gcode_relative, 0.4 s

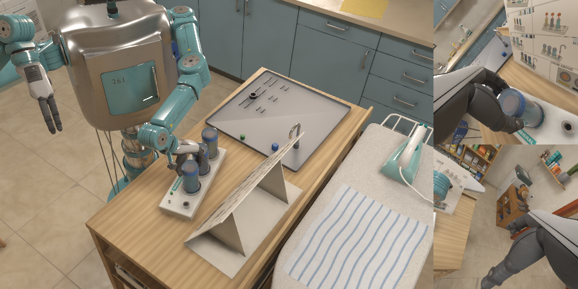R 442 -273 443, 0 0 -100, 100 0 0, 96, tips 15 -12 123, 21 106 124, 4 106 125. L 516 65 141, 1 0 -100, 27 -96 0, 58, tips 15 -10 125, 24 -83 126, 6 -83 125. Base. Camera 1342 -221 1142, -63 29 -72, 43 90 0

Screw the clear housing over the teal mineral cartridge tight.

T2 G91 G1 X-0.5 Y-0.1 Z-2.3 A0.1 B0.0 C-15.2 S36.6
T2 M100 (thumb) 1.4 -14.4 -1.8
T2 M100 (index) -0.3 4.5 -0.8
T2 M100 (middle) -0.1 4.1 -1.6
